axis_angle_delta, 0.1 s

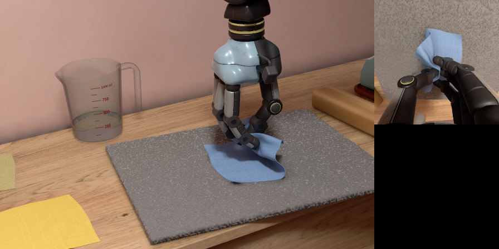R 774 -149 904, 0 0 -100, 83 55 -1, 0, tips 0 -8 176, 30 0 177, 0 15 179, -30 1 177. Camera 552 811 1368, 30 -86 -41, -95 -31 -5

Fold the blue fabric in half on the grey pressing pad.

position: 0.6 0.4 -0.6; rotation: 0.18 -0.98 0.09 0.2; thumb: 0.0 0.6 -0.3; index: 0.0 0.0 0.0; middle: 0.0 -0.7 -0.2; ring: 0.0 0.0 0.0
